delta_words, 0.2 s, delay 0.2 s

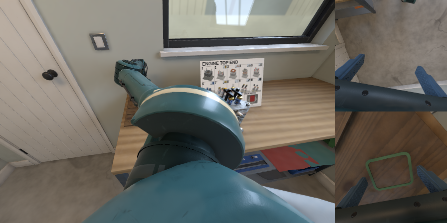R -169 423 696, 0 100 1, -88 -1 48, 107. L -459 229 -36, 0 100 0, -22 0 -98, 110. Base. Head -77 40. Camera 454, 0 64 77, 100 0 0

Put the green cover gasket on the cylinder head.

R down 10 L right 0 B500500500 E501500
